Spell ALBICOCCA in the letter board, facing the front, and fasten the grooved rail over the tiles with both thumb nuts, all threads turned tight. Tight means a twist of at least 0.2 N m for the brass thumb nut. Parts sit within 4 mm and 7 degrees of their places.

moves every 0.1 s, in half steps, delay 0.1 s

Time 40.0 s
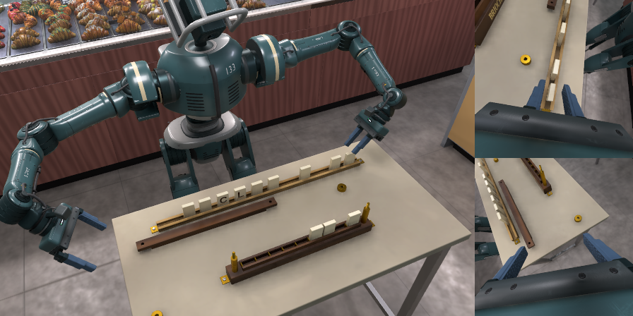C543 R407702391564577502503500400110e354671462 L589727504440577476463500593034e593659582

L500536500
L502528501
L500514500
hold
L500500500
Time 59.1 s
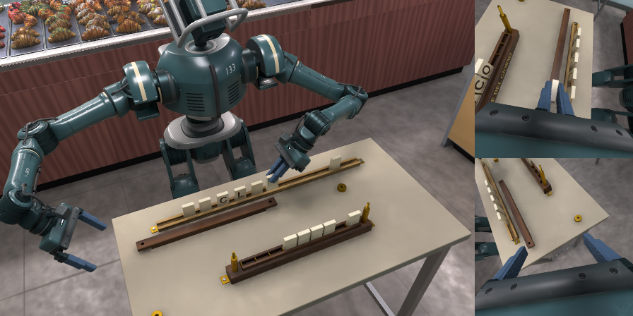C543 R407702391564577502503500400110e354671462 L515711451439576476463500593011e589692524

L488490398
L488492398
L491492398
L495492398
L506494400
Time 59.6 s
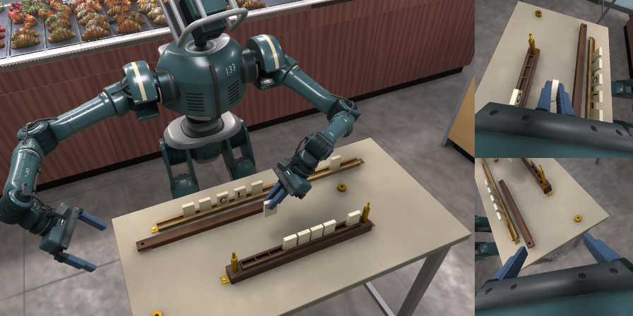C543 R407702391564577502503500400110e354671462 L512709423439576476463500593011e576689502

L517498409
L520508434
L516516458497498501500
L510514480
L504506493
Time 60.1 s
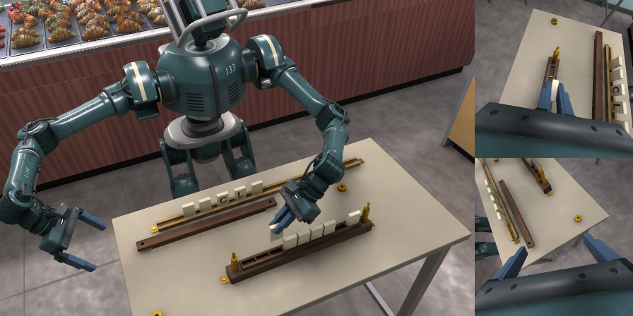C543 R407702391564577502503500400110e354671462 L516710407439576475462500593011e567685492

L501502498
hold
hold
L502510501
L502520501
L502534501
